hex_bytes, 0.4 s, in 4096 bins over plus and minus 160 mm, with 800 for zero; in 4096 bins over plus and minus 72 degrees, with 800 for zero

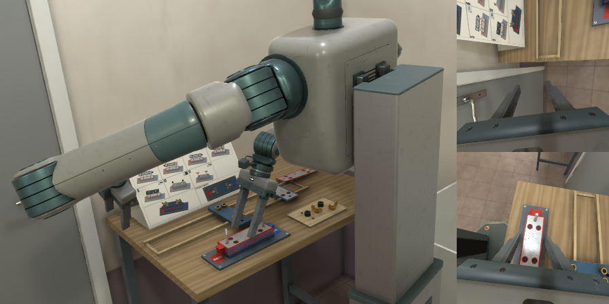R -30 799 1374, -36 89 -26, -59 0 81, 68. L -385 704 1339, -20 88 42, 63 45 -64, 68. Base. Camera 864, -4 37 93, 100 9 0

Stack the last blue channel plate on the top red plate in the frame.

8058CB5567C47AD6D5786800800800800800800783800800800
